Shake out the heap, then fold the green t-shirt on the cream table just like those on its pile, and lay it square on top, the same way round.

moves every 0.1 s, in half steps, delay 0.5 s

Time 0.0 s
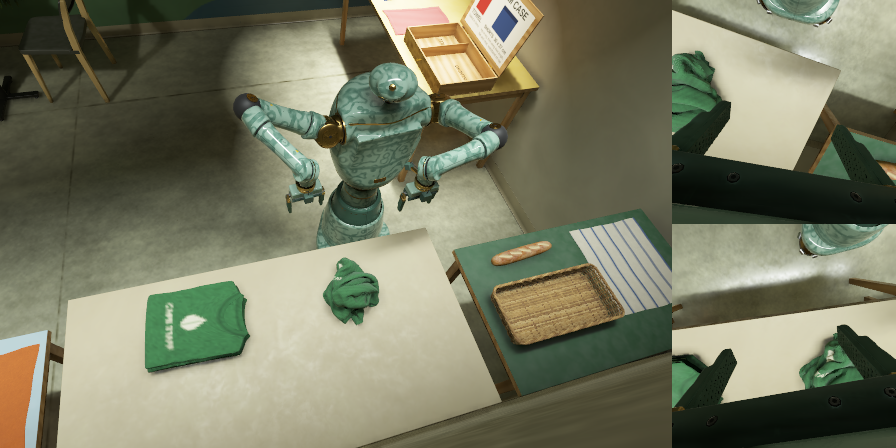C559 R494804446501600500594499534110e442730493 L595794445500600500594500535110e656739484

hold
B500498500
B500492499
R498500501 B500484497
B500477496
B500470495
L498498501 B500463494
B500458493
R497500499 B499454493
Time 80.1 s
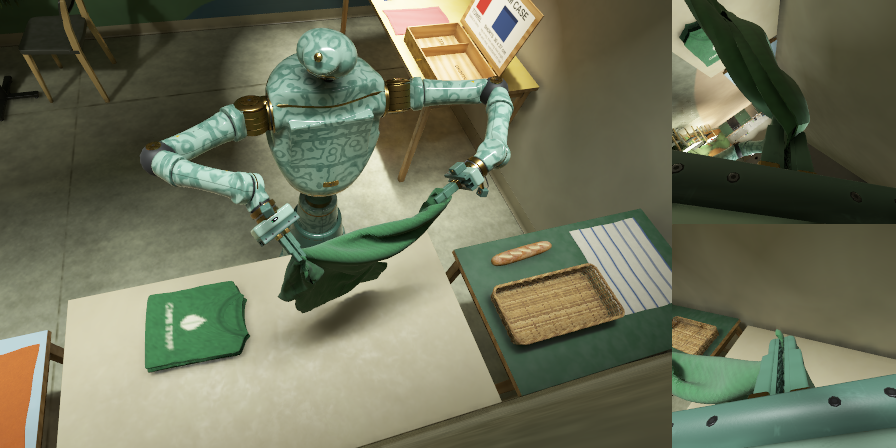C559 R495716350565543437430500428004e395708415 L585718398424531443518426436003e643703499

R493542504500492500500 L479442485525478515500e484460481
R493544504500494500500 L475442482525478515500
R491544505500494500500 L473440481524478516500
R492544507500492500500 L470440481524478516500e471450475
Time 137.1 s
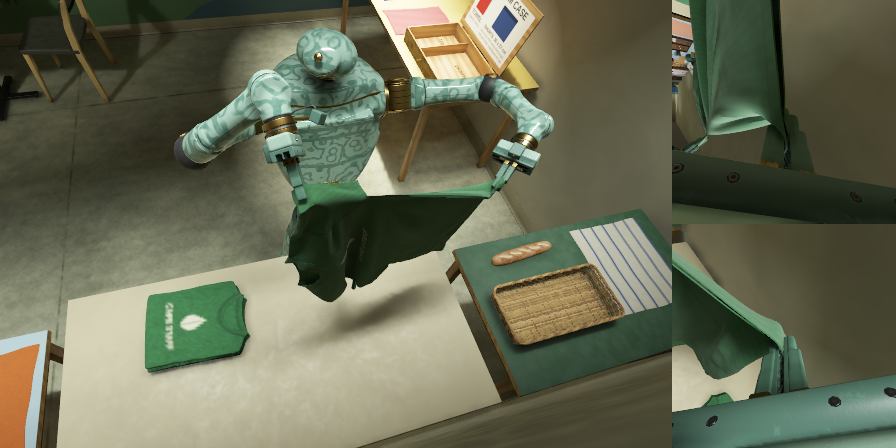C559 R495663359535557426484426435003e426684404 L622701399446534423576481438003e644707508

hold
hold
hold
hold
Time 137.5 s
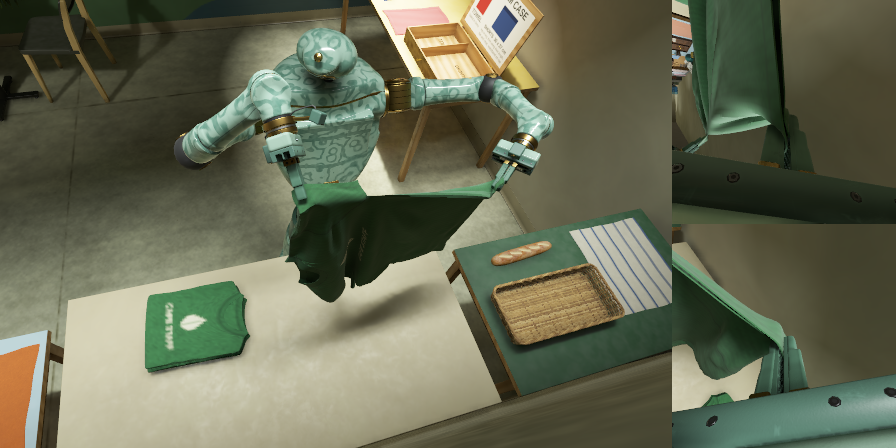C559 R495663359535557426484426435003e426684404 L622701399446534423576481438003e644707508

hold
hold
hold
hold
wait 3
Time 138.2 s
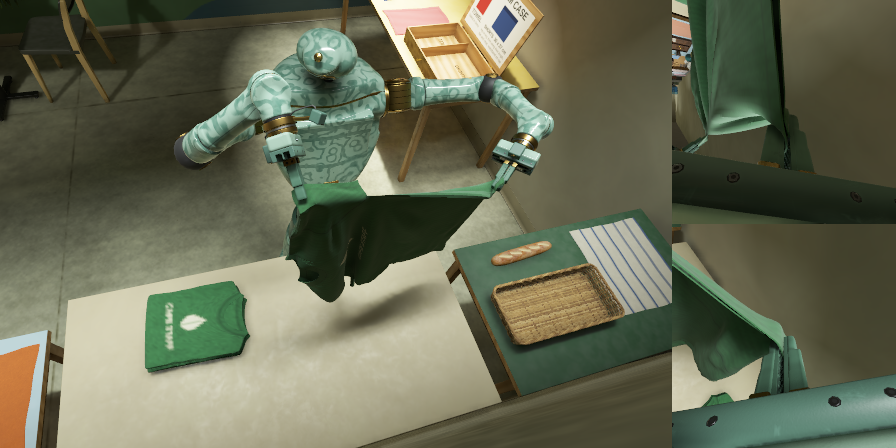C559 R495663359535557426484426435003e426684404 L622701399446534423576481438003e644707508

hold
hold
hold
hold
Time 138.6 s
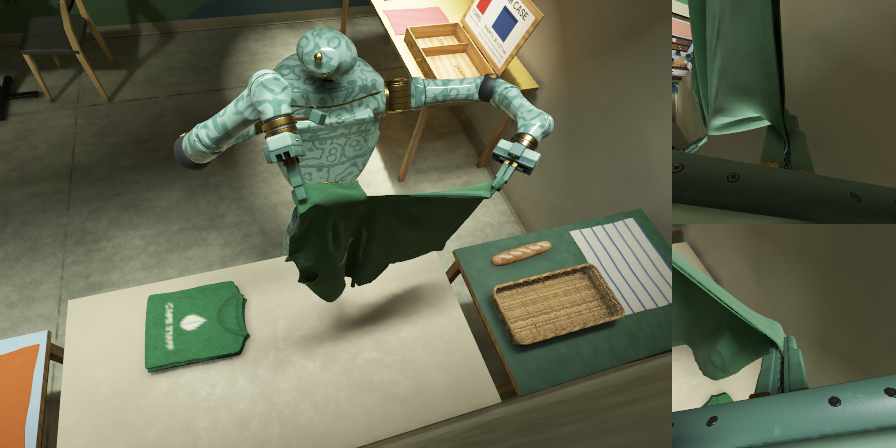C559 R495663359535557426484426435003e426684404 L622701398446534423576481438003e644707508

hold
R500520504 L504468502
R501542506 L507434503
R500554504 L507420503e494462483
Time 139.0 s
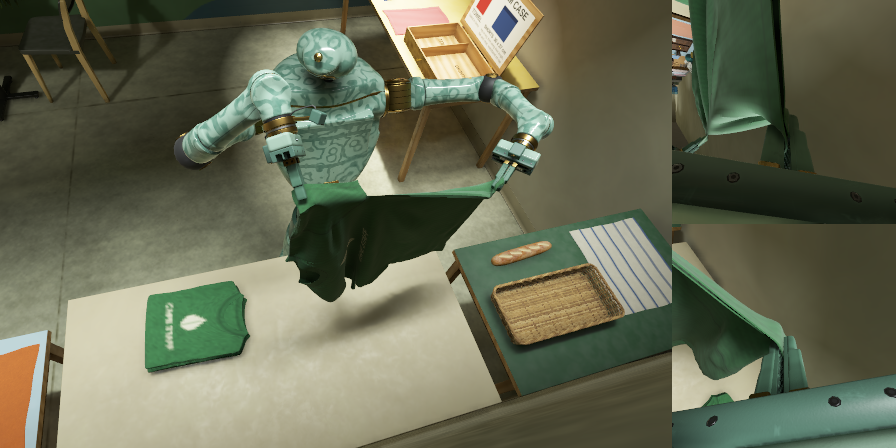C559 R495663359535557426484426435003e426684404 L622701398446534423576481438003e644707508

R499554505 L505420501
R500554507 L507418503
R501550506 L508426505
R502532503 L505452504
R501512502
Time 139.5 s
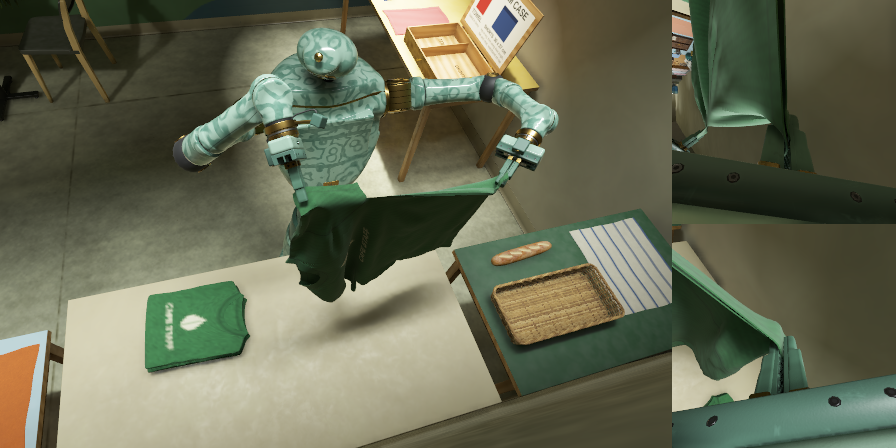C559 R496667360535557426484425435003e424687403 L623694399446534423576481438003e643705506

hold
hold
hold
hold
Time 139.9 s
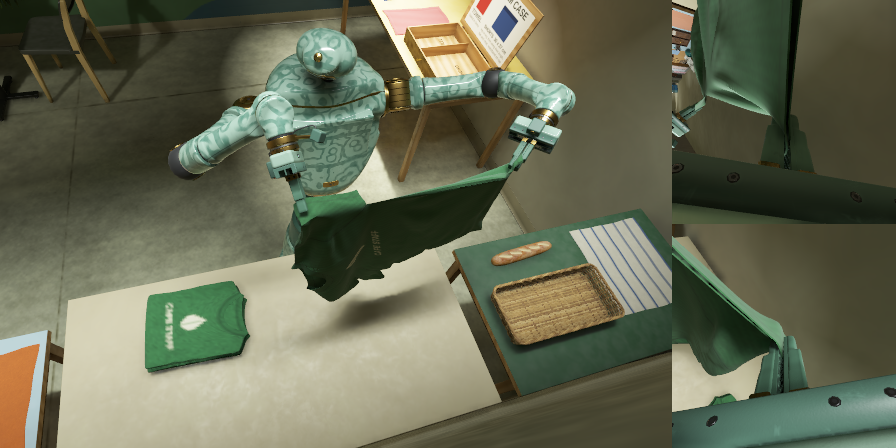C559 R496678361535557426483426435003e420693402 L624678399446534423576481438003e642697502

hold
hold
hold
hold
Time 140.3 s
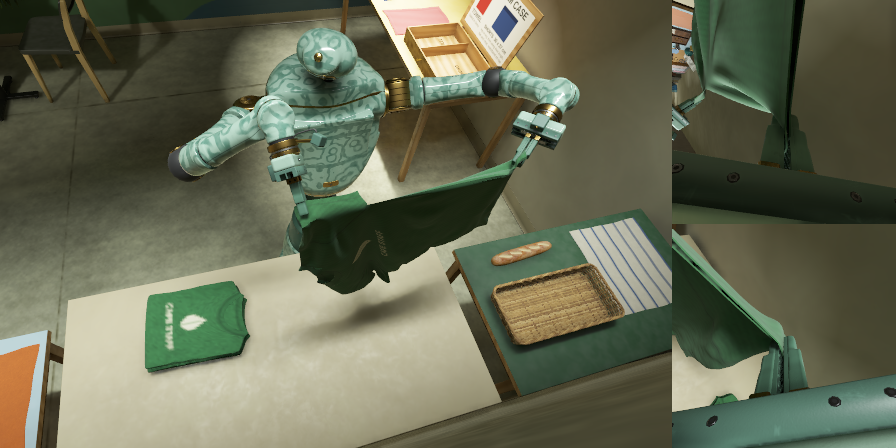C559 R496680361535557426484426435003e420694402 L624676399446534423576481438003e641696501

hold
hold
hold
hold
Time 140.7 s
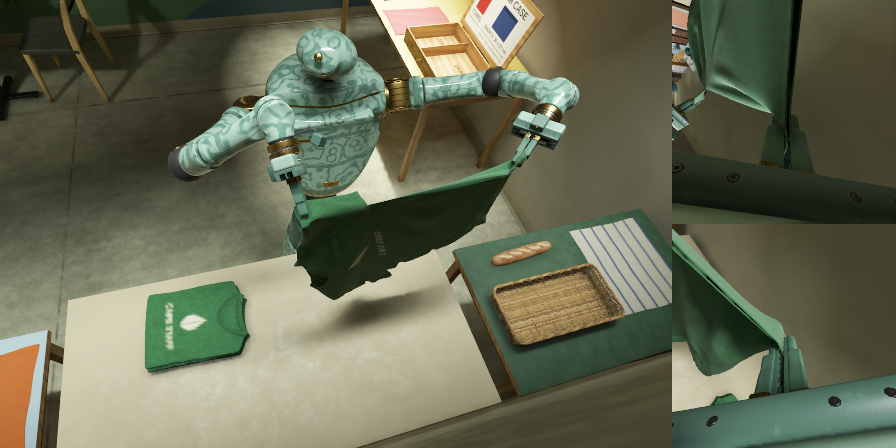C559 R496680361535557426484426435003e420694402 L624676399446534423576481438003e641696501

hold
hold
hold
hold
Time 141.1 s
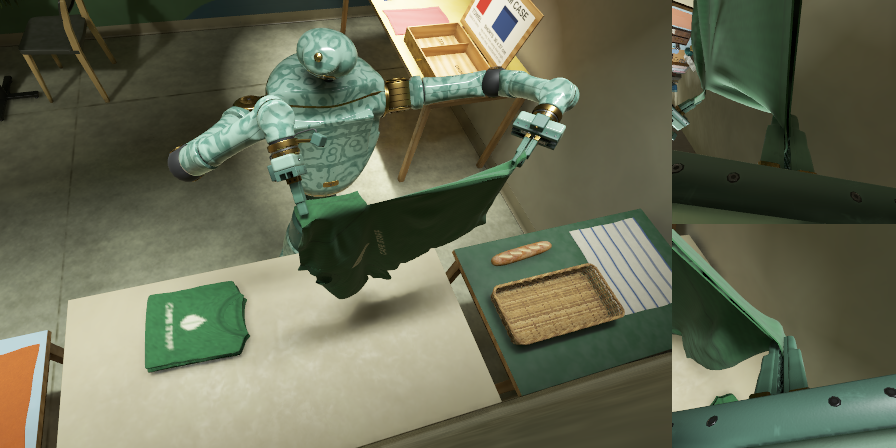C559 R496680361535557426484426435003e420694402 L624676399446534423576481438003e641696501

hold
hold
hold
hold
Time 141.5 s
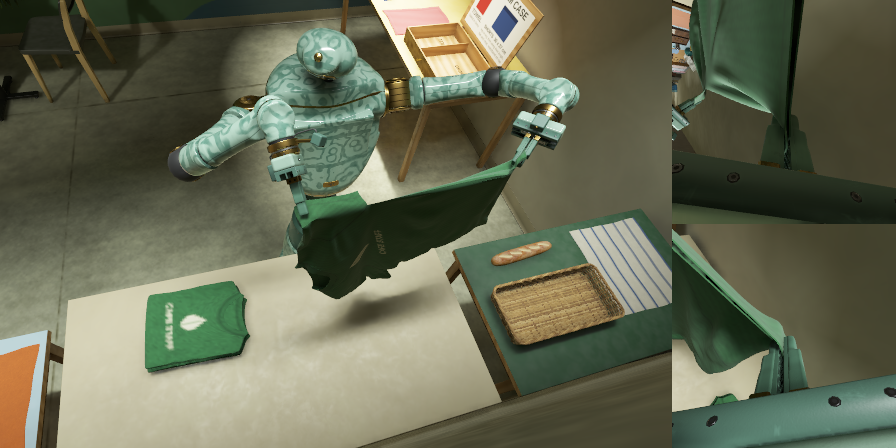C559 R496680361535557426484426435003e420694402 L624676399446534423576481438003e641696501

hold
hold
hold
hold
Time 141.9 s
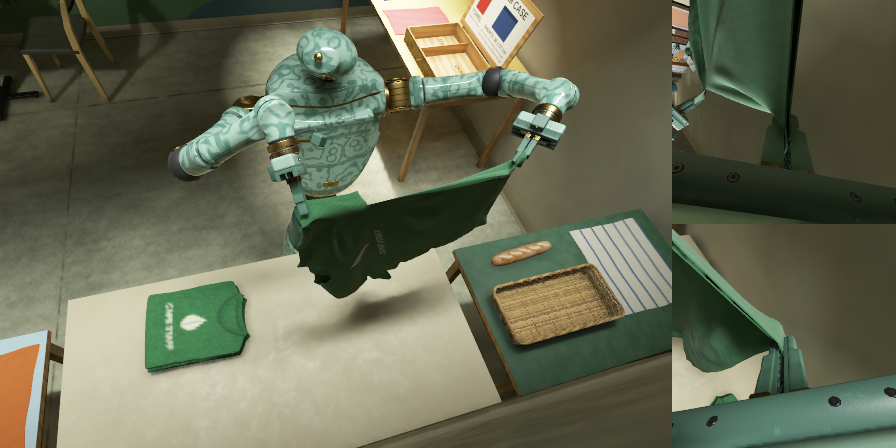C559 R496680361535557426484426435003e420694402 L624676399446534423576481438003e641696501

hold
hold
hold
hold
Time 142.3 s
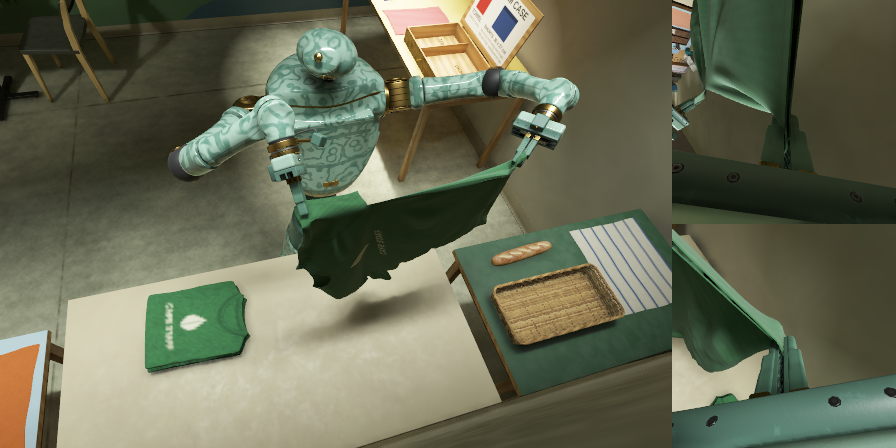C559 R496680361535557426484426435003e420694402 L624676399446534423576481438003e641696501

hold
hold
hold
hold
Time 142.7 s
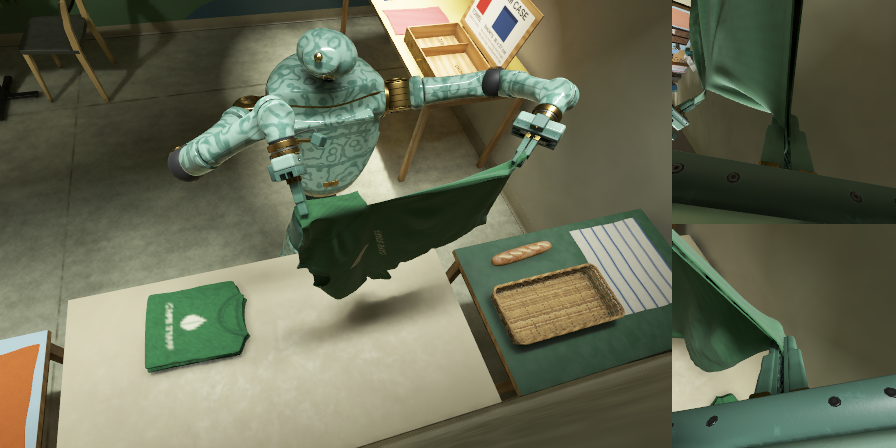C559 R496680361535557426484426435003e420694402 L624676399446534423576481438003e641696501

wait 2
B497500500
B489499500
B478497500
B467495500
B457494500
B447493500
B440492501
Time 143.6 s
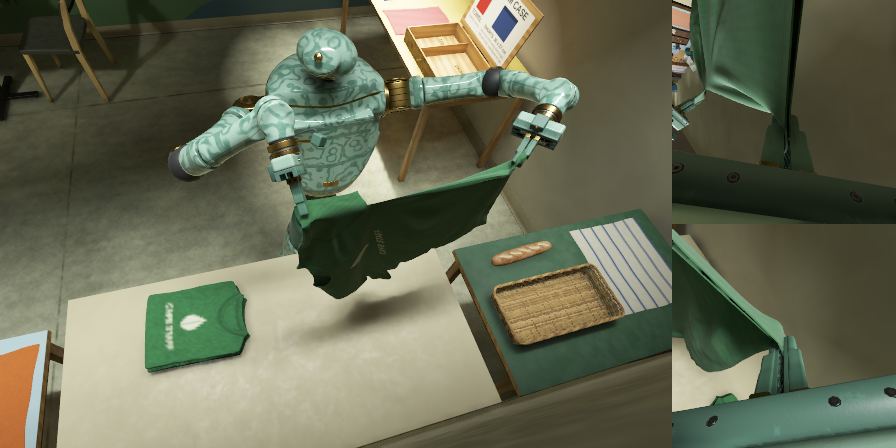C559 R496680361535557426484426435003e420694402 L624676400446534423576481438003e641696502

B436492501
B434492500
B434491500
B435491500
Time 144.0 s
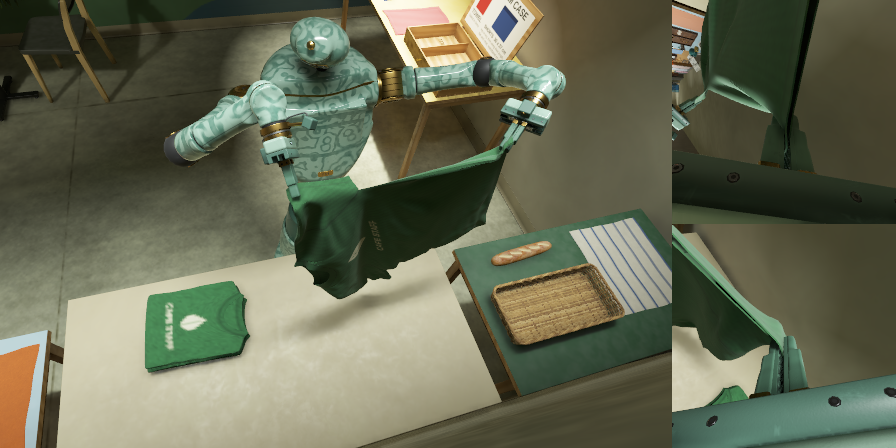C559 R490680375535557426484426435003e415694414 L618676414446534423576481438003e636696514

B440492501
B447493500
B456494500
B465496500
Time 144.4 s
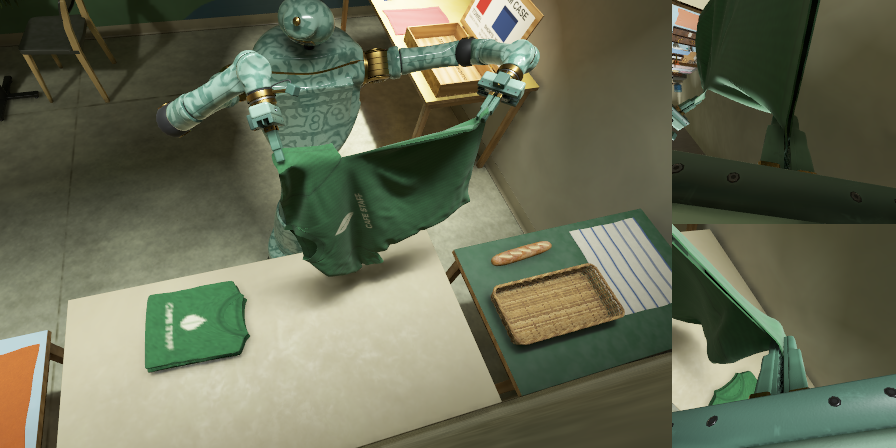C559 R481680398535557426484426435003e404694439 L609676436446534423576481438003e626696538

B476497501
B488499500
hold
hold
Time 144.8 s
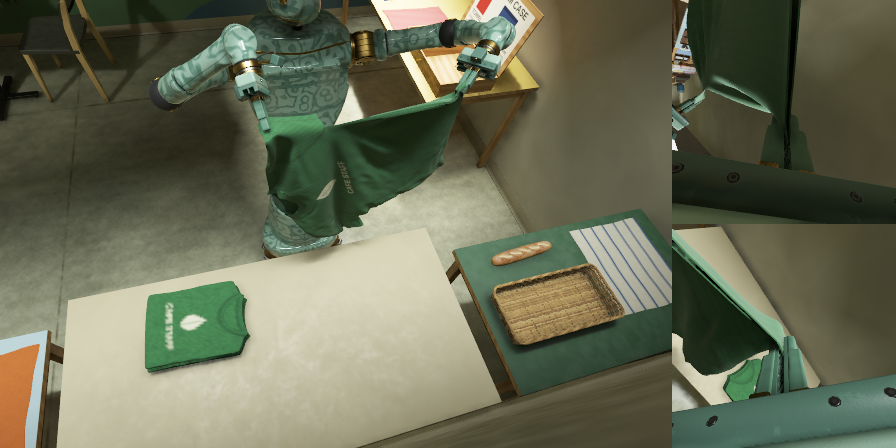C559 R470679422535557426484426435003e394694462 L598675461446534423576480438003e616696562

hold
hold
hold
hold
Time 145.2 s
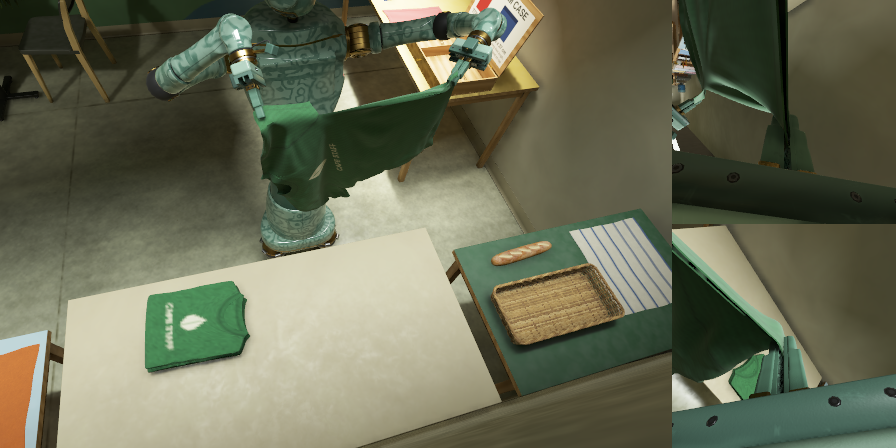C559 R466679432535557426484426435003e390694472 L594675471446534423576480438003e611696572

hold
hold
R500500500
R499500503 L499500503
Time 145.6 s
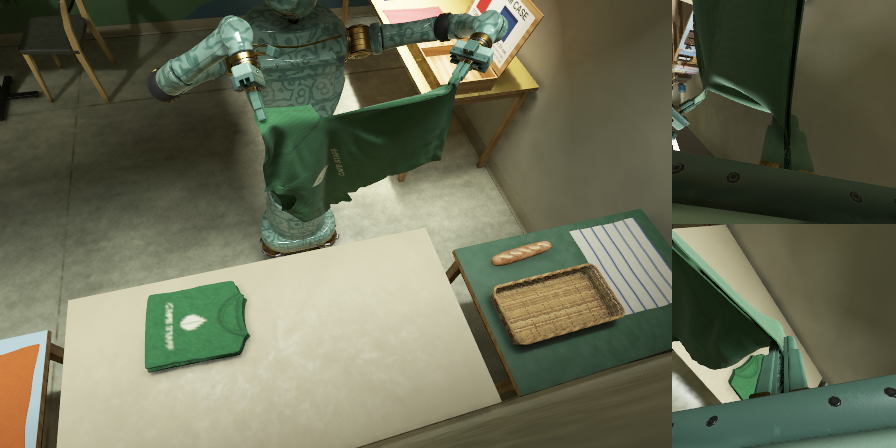C559 R467680431535557426484426435003e390694472 L595676470446534423576481438003e611696572

R499508503e500508500 L499506503e501514495
R498518501e498518501 L500518500e504532491
R499530498e497528499 L502532499e504546491
R499540498e497536499 L500540500e505552492
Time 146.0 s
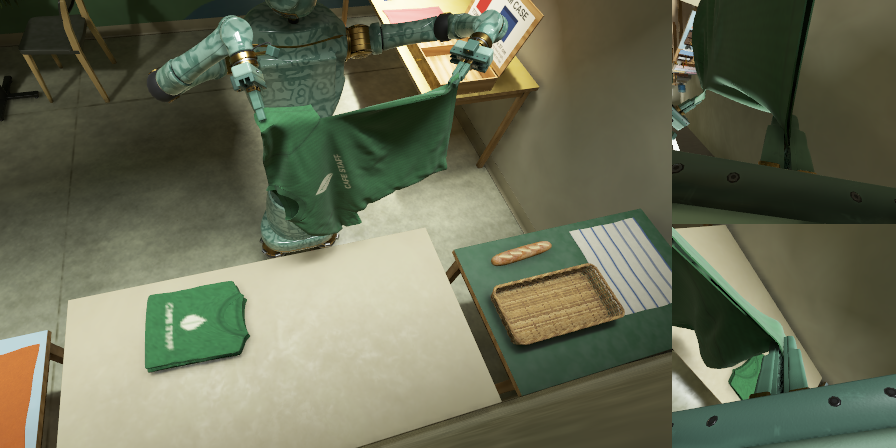C559 R467680431535557426484426435003e390694472 L595676470446534423576481438003e611696572

R499548498e496544498 L500548500e505560492
R498552501e495548496 L500554500e506562494
R498546501e498542497 L500546500e504552495
R498544501e498540497 L501542502e504548495
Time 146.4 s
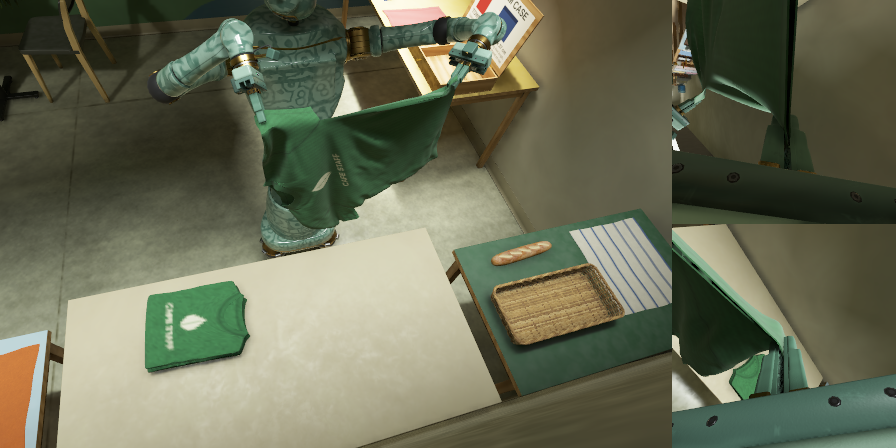C559 R467683431535557426484426435003e390696472 L595679470446534423576481438003e612699571

R498536501e501536497 L499536503e503544493
R500536500e501538497 L498538501e503546493
R500544500e500542496 L500544500e503552493
R500544500e500542496 L500544500e503552493
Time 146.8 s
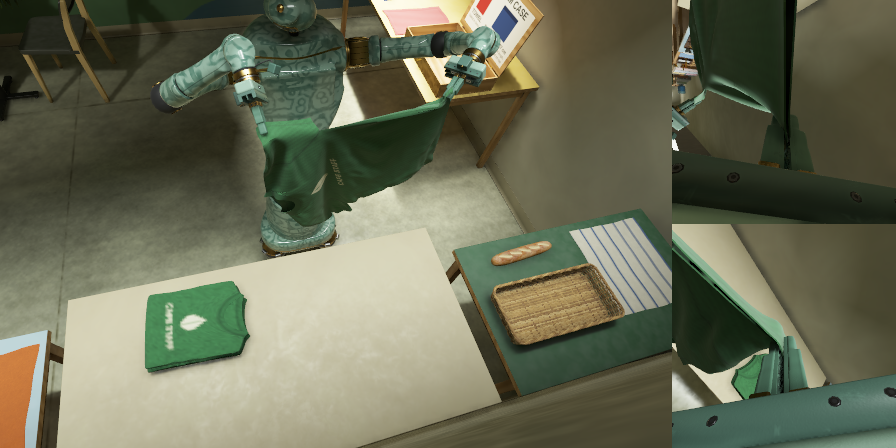C559 R467692431535557426484426435003e389705471 L595688469446534423576481438003e613711569

R498542501e500542496 L501540502e502550492
R498544501e499544494 L501544502e505554492
R498538501e500538496 L501540502e503548493
R500540500e500538496 L499540503e503548493
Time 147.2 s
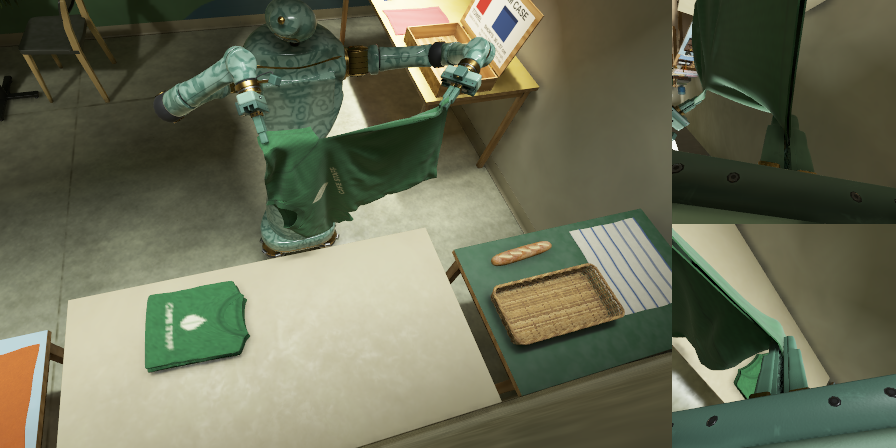C559 R467702431535557426484426435003e389713471 L595698469446534423576480438003e613721569

R498544501e499542494 L499542503e505552492
R498540501e499538494 L500540500e503546493
R498536501e500534496 L500536500e503544493
R498538501e500536496 L499538503500500500500e504550491
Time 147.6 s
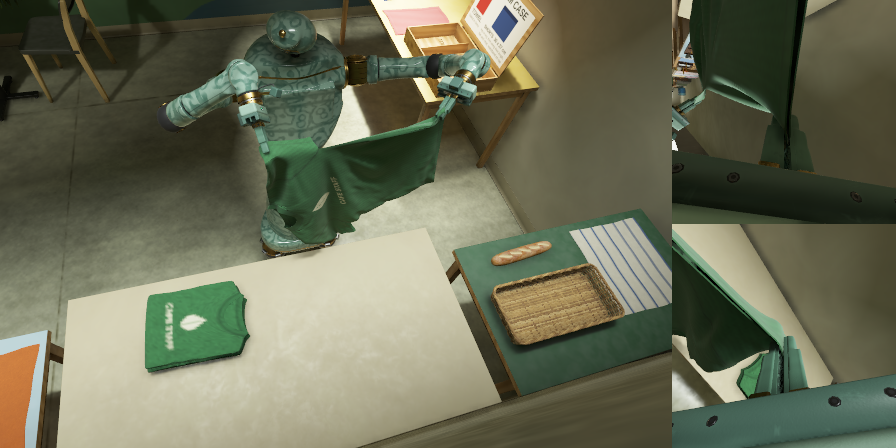C559 R467711430535557426484426435003e389722469 L595706469446534423576481438003e614733567

R499540503e499540494 L499542503e504554491
R499536503e500538493 L499536503e504554488
R499528503e501532495 L499528503e502548485
R498516504e501520497 L498516504e504534488
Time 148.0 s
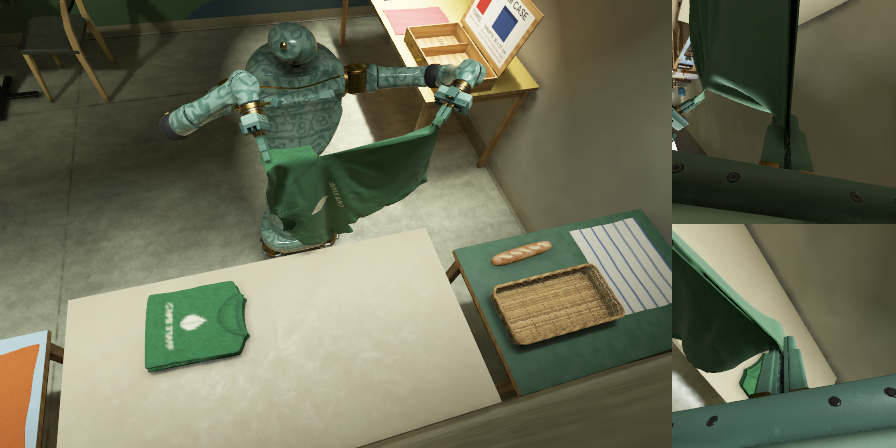C559 R467720430535557426484426435003e388731468 L595716469446534423576481438003e615743566

L499504505e501518495
hold
hold
hold
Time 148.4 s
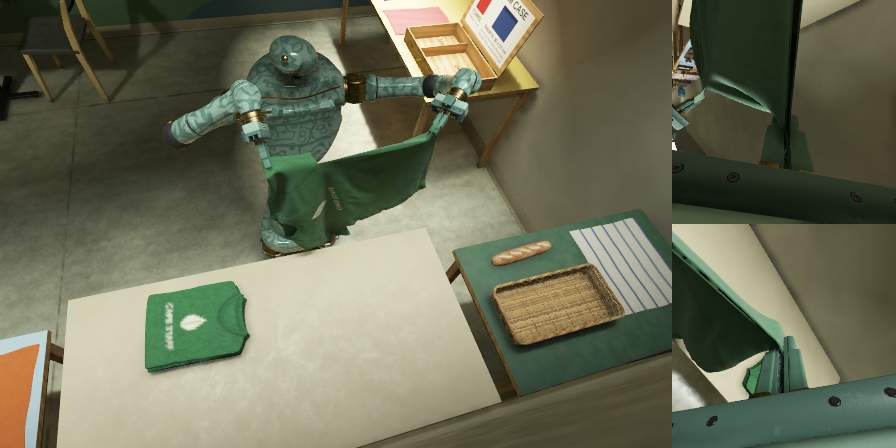C559 R467728431535557426484426435003e388739467 L595724469446534423576481438003e616754564

hold
hold
hold
hold
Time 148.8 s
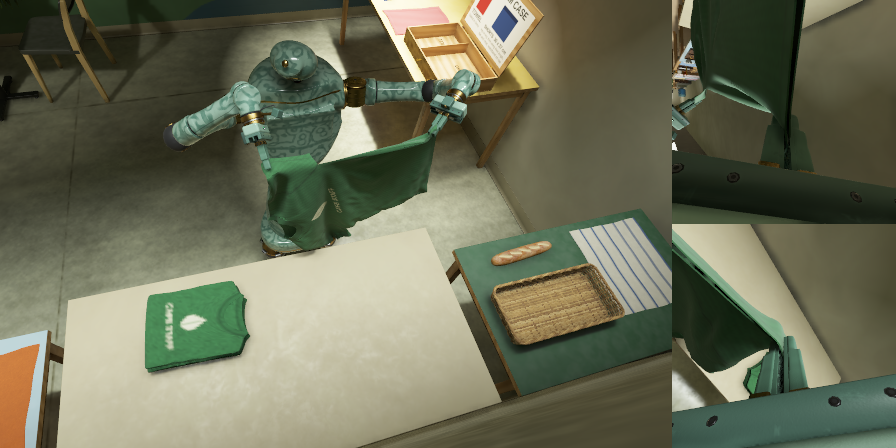C559 R467730431535557426484426435003e389741467 L594725470446534423576481438003e616758562

hold
hold
hold
hold
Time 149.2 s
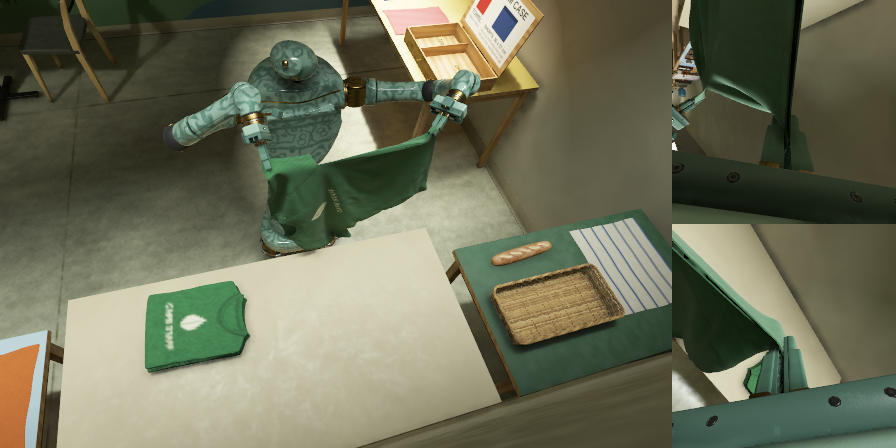C559 R467730431535557426484426435003e389741467 L594726470446534423576481438003e616758562

hold
hold
hold
hold
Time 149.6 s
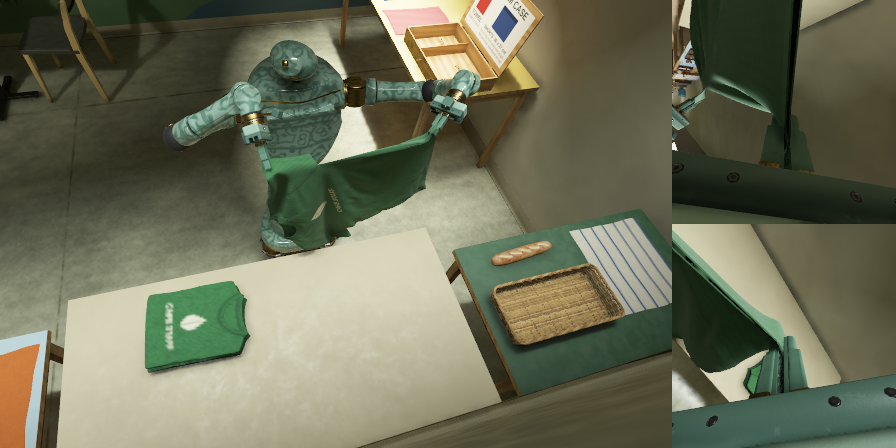C559 R467730431535557426484426435003e389741467 L594726470446534423576481438003e616758562

hold
hold
hold
hold
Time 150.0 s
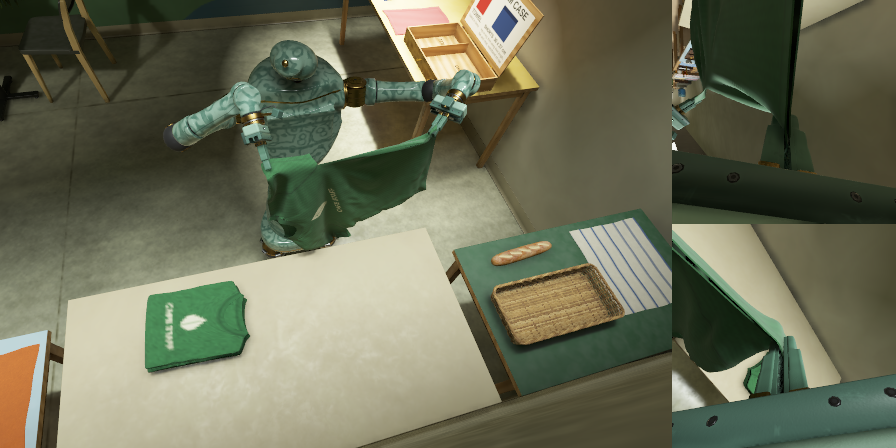C559 R467730431535557426484426435003e389741467 L594726470446534423576481438003e616758562

hold
R497498507503500501500 L496500505
R492496514505500501500 L493500511502500499500
R485494525511502503500 L487500522503500498500
R479496536517502506500 L482500529502500496500
R476496542523502507500 L478504537504500495500
R474498546526502508500 L476506538505500497500
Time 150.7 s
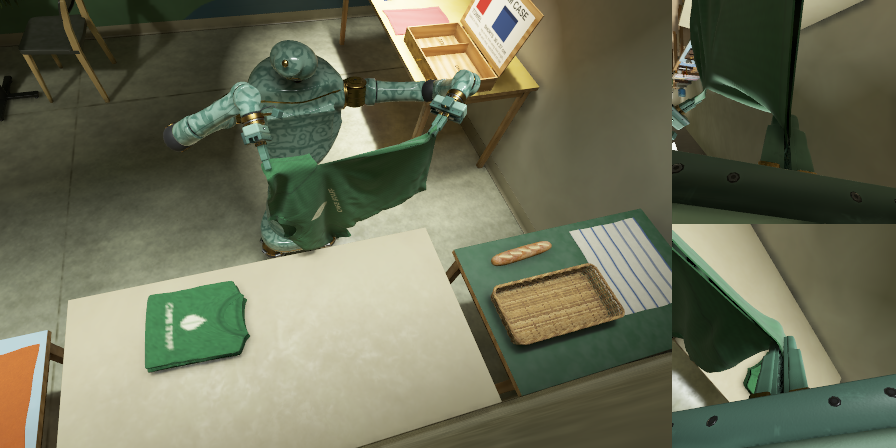C559 R467730431535557426484426435003e389741467 L594726470446534423576481438003e616758562

R475500540526504508500 L478508534505500497500
R478502534526504508500 L480510528507502496500
R486502523521502508500 L486510520506502494500
R490504511519502508500 L490512511504502495500
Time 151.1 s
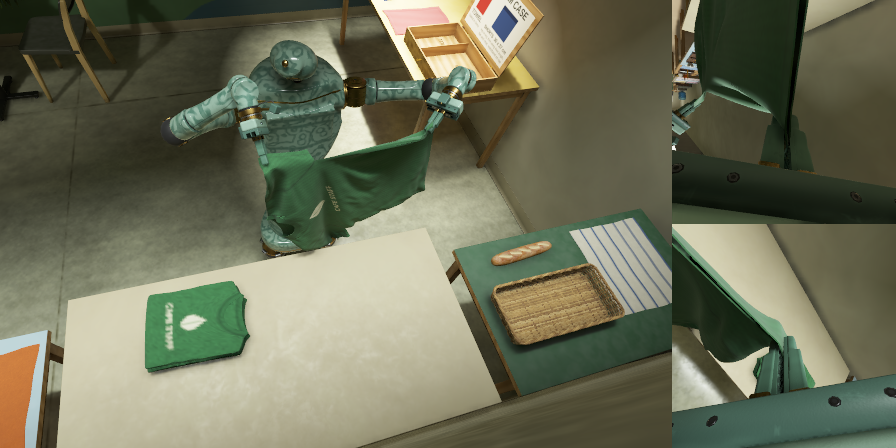C559 R463730437532565432486432428003e387737469 L591726474447537423576481438003e616759565

R493508504512502504500 L494516506504500495500
R497514502508500502500 L497522502
R496522500505500501500 L497528502502500496500
R496528500507502503500 L497532502502502496500
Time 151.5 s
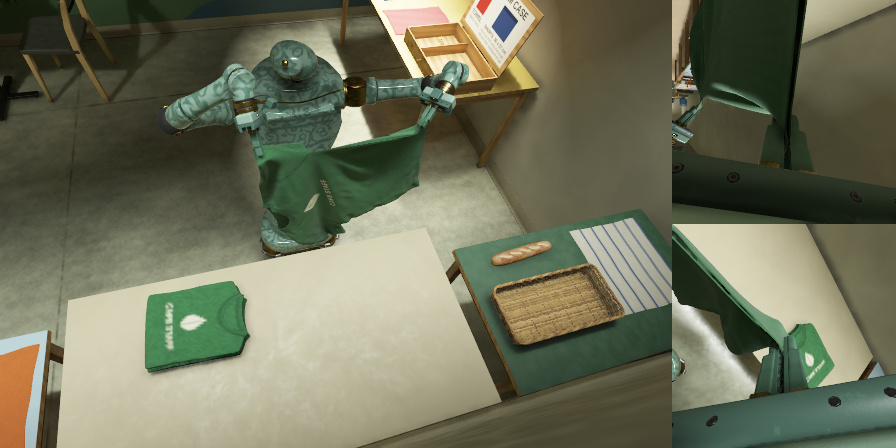C559 R459730444527578444487445417003e385731474 L587728481448541425575481437003e616759570

R494534501 L495540503505502497500
R497540502505500501500 L497546502505500497500
R497548502505500501500 L497552502502500496500
R496554500507500503500 L497556502502502496500
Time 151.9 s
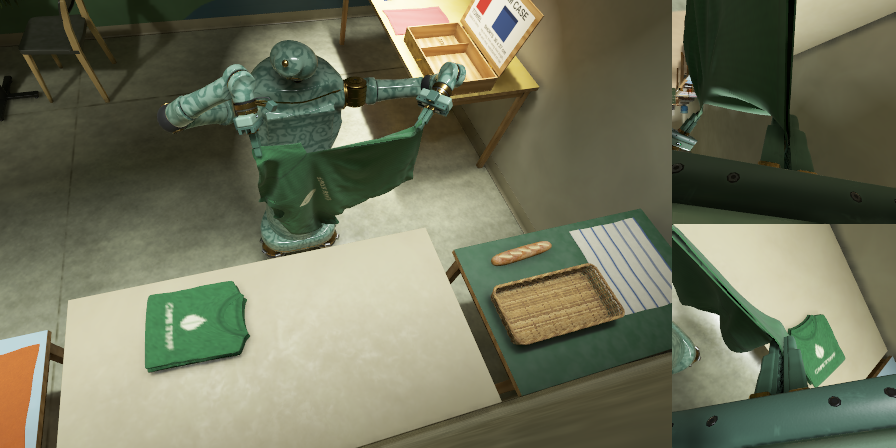C559 R458732445524584451489452413003e386729475 L586732482449544426575481437003e616760572

R497560502507500503500 L498562504504502495500
R497566502505502501500 L498566504
R495572503505502501500 L499572503502500496500
R497578502505500501500 L498576504504500495500
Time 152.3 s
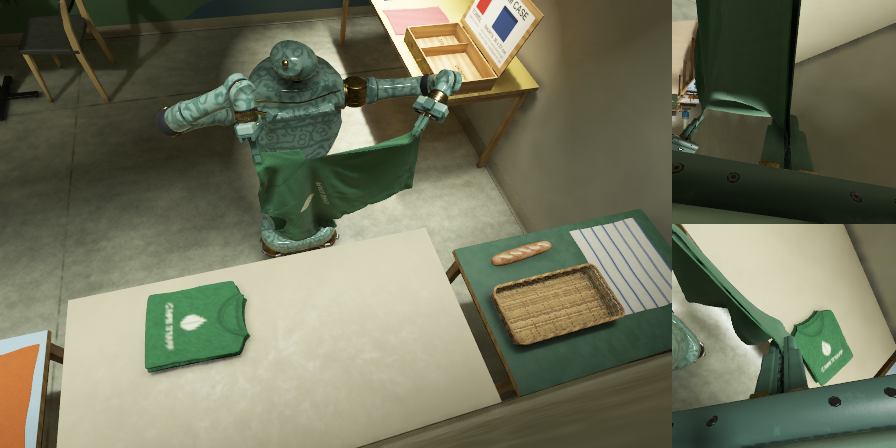C559 R457740445522586454488455411003e384732474 L585741482450547428574480436003e616762575

R497584502507500503500 L498580504504500495500
R497590502507500503500 L498586501504502495500
R497594502505502501500 L499590503
R498598501505502501500 L499594503502500496500
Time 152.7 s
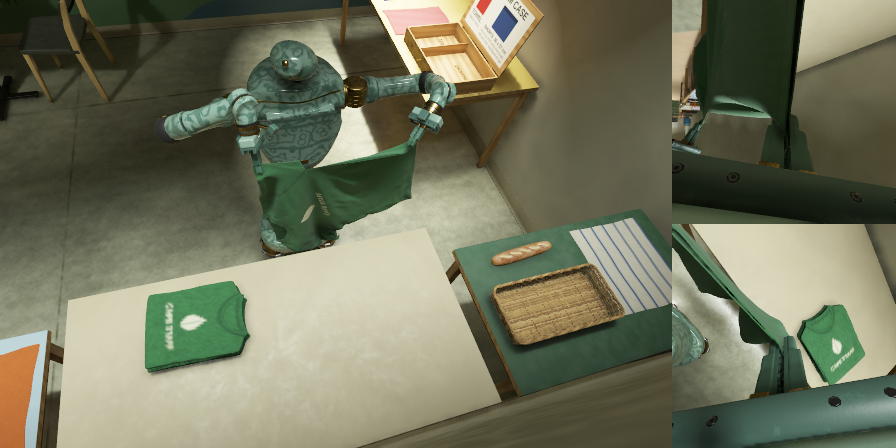C559 R456754445520588457488458410003e381739472 L584755482450550429573480435003e615764582

R497602502507500503500 L499598503504500495500
R498606504507500503500 L499600503504500495500e500508507
R499600503 L501594502502500496500
R499588503503500501500 L501582502502500496500
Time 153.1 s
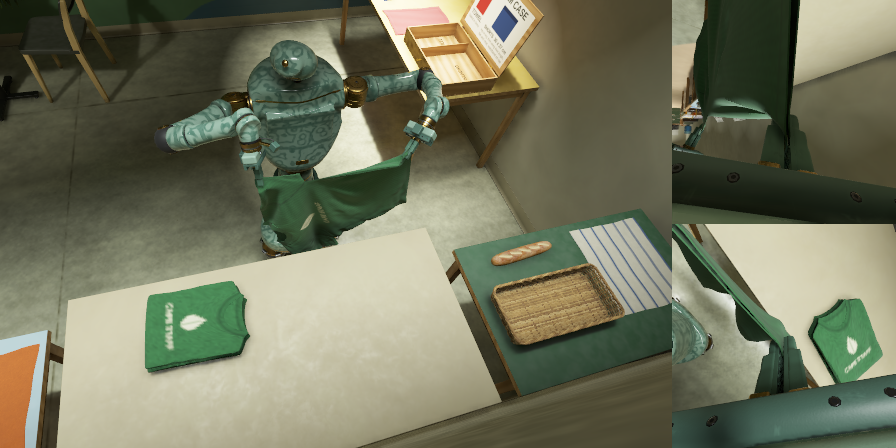C559 R456770445519590460489462408003e378748470 L584770482451553430572479434003e613765588

R498564501503500501500 L500560504
R498540501 L499536503
R498518501 L501516502
hold
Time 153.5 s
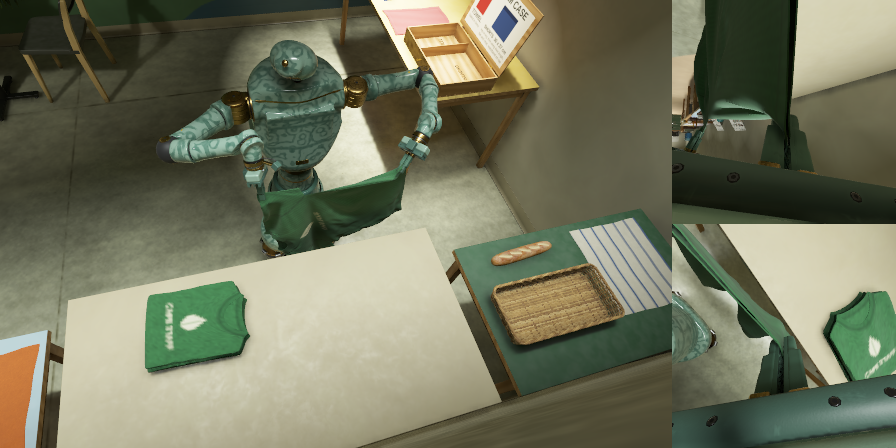C559 R456794445517592464489466407003e376761469 L584794482453556432571479433003e612765592

hold
hold
hold
hold
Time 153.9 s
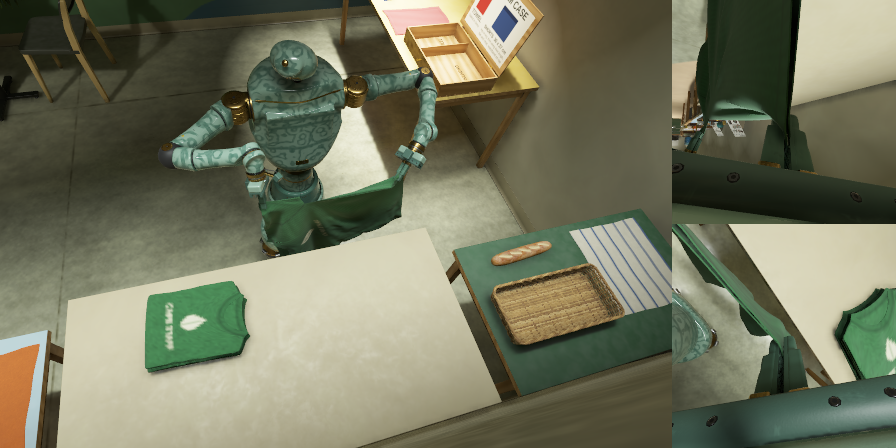C559 R456807445516593466489467406003e375769469 L584805482453557432571479433003e612766591

hold
hold
hold
hold
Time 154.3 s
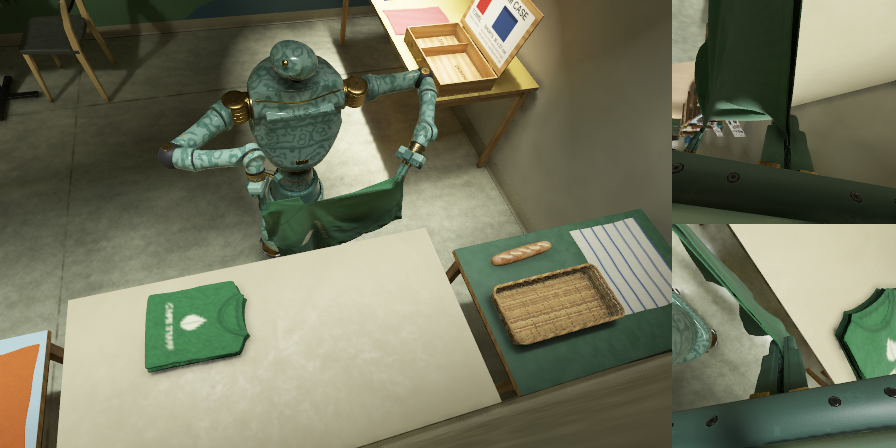C559 R456807445516592466489467406003e375769470 L584805482453557432571479433003e612766591

hold
hold
hold
hold
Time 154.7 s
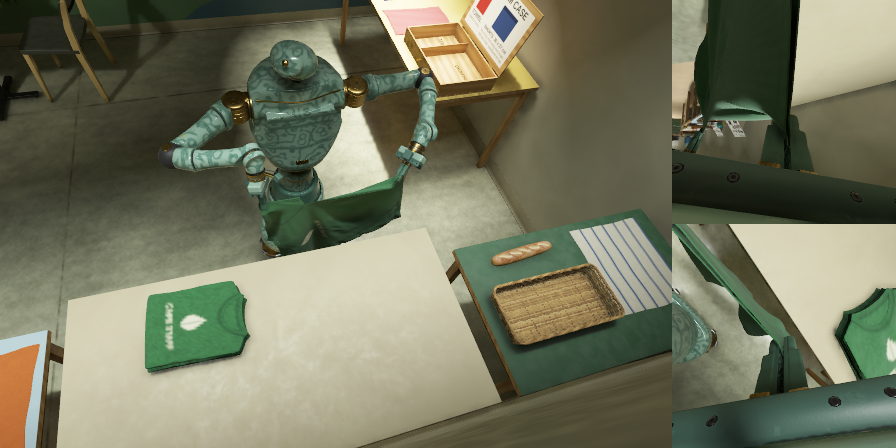C559 R456807445516592466489467406003e375769470 L584805482453557432571479433003e612766591

hold
hold
hold
hold
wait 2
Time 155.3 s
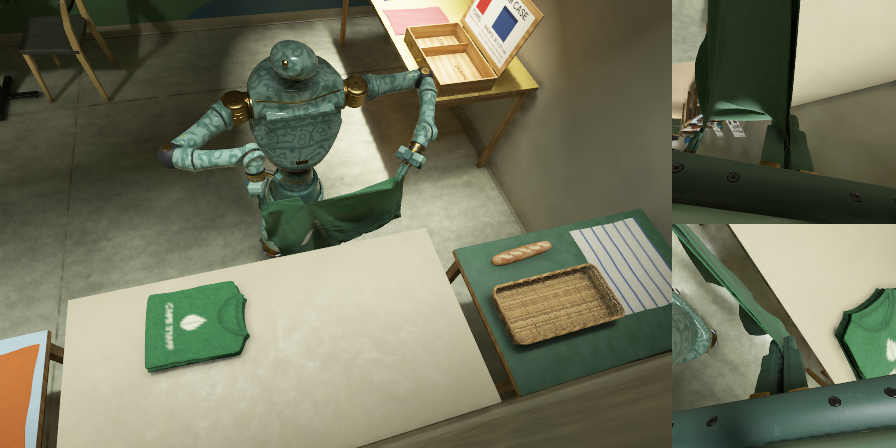C559 R456807445516592466489467406003e375769470 L584805482453557432571479433003e612766591

hold
R501506497 L501508497
R500516493499502498500 L502516492501500497500
R502532485496504498500 L504532484501498497500
R504546476492504495500 L507546477500496496500
R509558469490504495500e499534503 L510558471499496494500
R511562463490504495500 L513562464500496493500
